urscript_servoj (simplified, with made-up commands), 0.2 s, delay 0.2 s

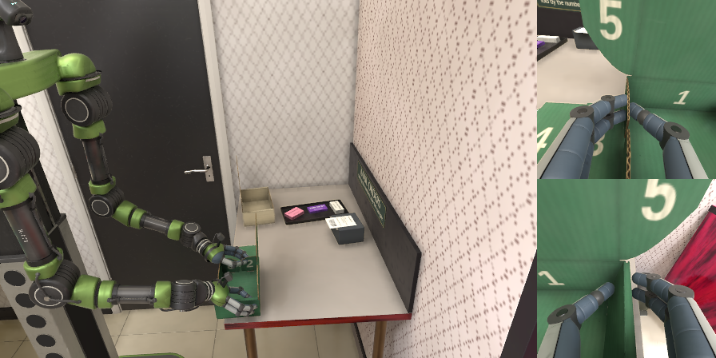R joints -7 -6 84 59 -38 33, 592 -117 911, 86 -3 -51, 4 -99 13, 23, tips 0 -25 145, 12 16 146, -12 14 147. L joints -10 -11 83 88 -31 7, 561 104 917, 93 0 -37, 0 -100 0, 0, tips 0 9 144, 12 -6 146, -12 -5 145. Torso joints 776. Base. Camera 692 -974 1797, -2 89 -45, 100 -2 -6
right: servoj([-0.1281, -0.1090, 1.4711, 1.0295, -0.6584, 0.5685])
right: rq_move(209)
right: set_thumb([0.000, -0.025, 0.145])
right: set_index([0.012, 0.016, 0.146])
right: set_middle([-0.012, 0.014, 0.147])
left: servoj([-0.1661, -0.1982, 1.4516, 1.5360, -0.5461, 0.1156])
left: rq_move(255)
left: set_thumb([0.000, 0.009, 0.144])
left: set_index([0.012, -0.006, 0.146])
left: set_middle([-0.012, -0.005, 0.145])
set_torso([0.776])
set_base([0.000, 0.000, 0.0000])

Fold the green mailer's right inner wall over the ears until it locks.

right: servoj([-0.1272, -0.1130, 1.4702, 1.0540, -0.6483, 0.5308])
right: rq_move(189)
right: set_thumb([0.000, -0.027, 0.145])
right: set_index([0.012, 0.023, 0.147])
right: set_middle([-0.012, 0.022, 0.147])
left: servoj([-0.1680, -0.1954, 1.4397, 1.5678, -0.5429, 0.0767])
left: set_thumb([0.000, -0.014, 0.132])
left: set_index([0.012, 0.016, 0.134])
left: set_middle([-0.012, 0.014, 0.135])
set_base([0.000, 0.000, 0.0005])
